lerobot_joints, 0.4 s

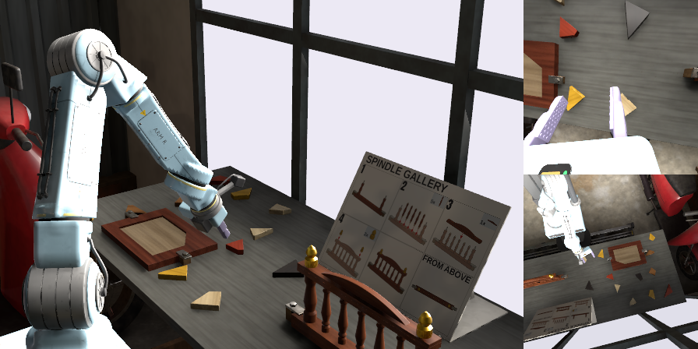R joints -57 27 -41 133 -58 -18 -103, 485 172 152, 51 16 -85, 29 -96 0, 67. Torso joints 537. Base. Camera -267 -1032 842, 54 76 -36, 81 -58 -1
{"j1.pos": -57.0, "j2.pos": 26.8, "j3.pos": -41.1, "j4.pos": 133.3, "j5.pos": -58.4, "j6.pos": -17.7, "j7.pos": -102.6, "grip.pos": 93, "t1.pos": 536.5, "forward.pos": 0.0, "left.pos": 0.0, "turn_left.pos": 0.0}

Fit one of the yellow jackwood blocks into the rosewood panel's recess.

{"j1.pos": -46.0, "j2.pos": 35.7, "j3.pos": -35.5, "j4.pos": 129.1, "j5.pos": -59.5, "j6.pos": -51.1, "j7.pos": -123.9, "grip.pos": 93, "t1.pos": 536.7, "forward.pos": 0.0, "left.pos": 0.0, "turn_left.pos": 0.0}
